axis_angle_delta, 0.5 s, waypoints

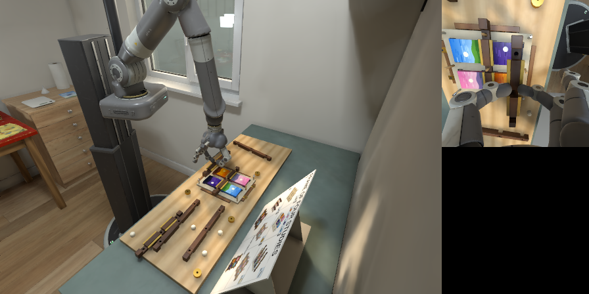R 443 -53 101, 1 0 -100, -93 37 -1, 10, tips 0 -19 158, 30 95 177, 0 14 160, -30 108 170. Base. Camera 622 -885 729, -15 83 -54, 98 19 1

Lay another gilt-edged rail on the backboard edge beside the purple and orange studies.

position: -3.9 -1.9 -1.1; rotation: -0.31 -0.64 -0.70 0.4; gripper: 0.0; thumb: 0.0 0.6 -0.3; index: 0.0 0.0 0.0; middle: 0.0 -0.8 -0.4; ring: 0.0 0.1 -0.1
base: 0.0 0.0 0.0
